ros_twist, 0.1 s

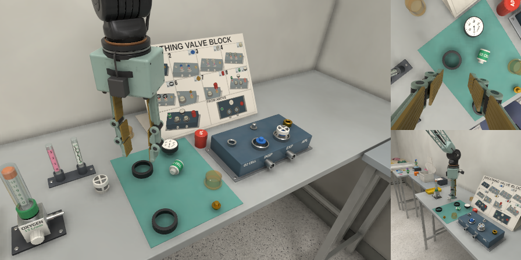R 856 1 105, -1 -1 -100, -70 -71 2, 59. Base. Camera 367 147 512, 70 -43 -57, -50 -86 4

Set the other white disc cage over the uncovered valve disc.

twist: {linear: {x: 0.043, y: 0.222, z: -0.024}, angular: {x: -0.04, y: 0.01, z: 0.19}}
gripper: {position: 0.059}
cmd_vel: {linear: {x: 0.000, y: 0.000}, angular: {z: 0.00}}
